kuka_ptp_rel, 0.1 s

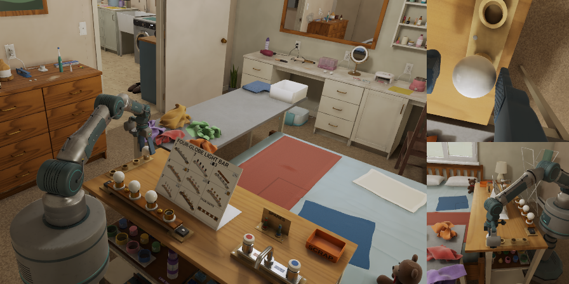R joints -25 64 55 0 60 25, 693 309 856, 0 0 -100, 0 100 0, 74. Torso joints 187. Base. Camera -485 -1060 1863, 72 52 -46, 62 -78 7

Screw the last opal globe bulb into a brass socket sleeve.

PTP_REL {A1 0.05, A2 -0.03, A3 0.18, A4 0.00, A5 -0.15, A6 -0.05}
